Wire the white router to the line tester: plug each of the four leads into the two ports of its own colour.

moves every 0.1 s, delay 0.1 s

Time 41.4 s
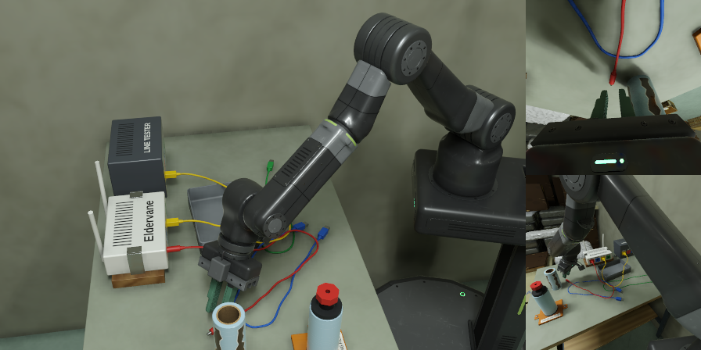C538 R477726424473589464580500440020e556611474

R501518501
R501521500501501500500
R500517501
R501510501
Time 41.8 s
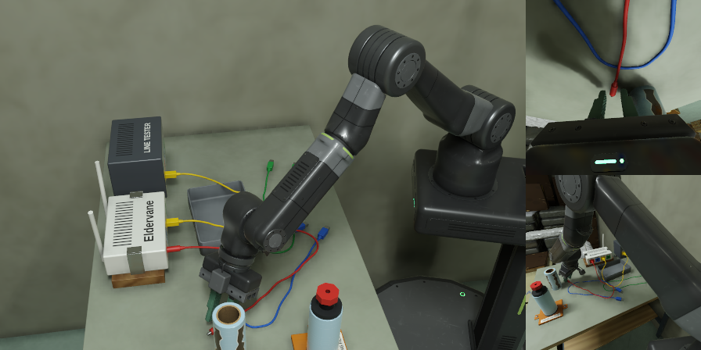C538 R477734424473590466579501439026e554615472

R501504501
hold
hold
R501499501500500500474
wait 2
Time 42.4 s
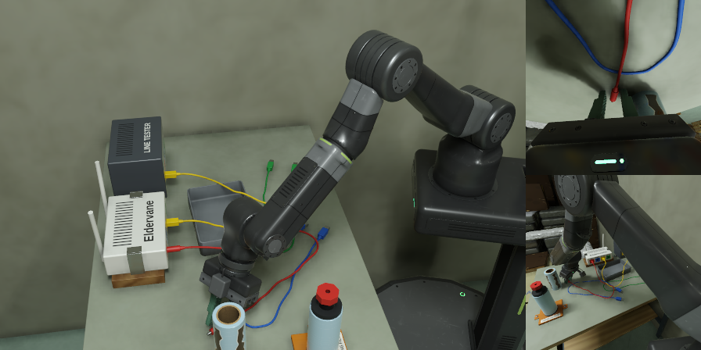C538 R477736424473590466579501439026e553617471

hold
hold
hold
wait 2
R501490500
